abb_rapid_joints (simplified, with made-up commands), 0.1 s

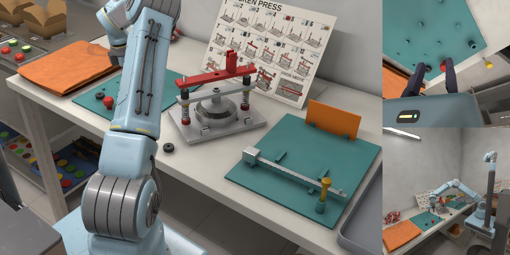R joints -26 49 39 80 -60 74 -100, 486 429 969, 10 -5 -99, -46 -89 0, 42. Torso joints 533. Base. Camera -248 -421 1580, 62 51 -59, 63 -78 -2
MoveAbsJ [-25.6,49.3,38.6,80.4,-60.1,73.6,-99.7], v10, fine, tool0;
g_MoveTo 41.9;
Set_torso [533.1];
Set_base [0.0,0.0,0.0];

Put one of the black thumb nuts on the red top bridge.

MoveAbsJ [-31.6,54.7,38.4,74.0,-59.7,74.4,-98.6], v400, fine, tool0;
Set_base [0.0,-0.1,0.0];
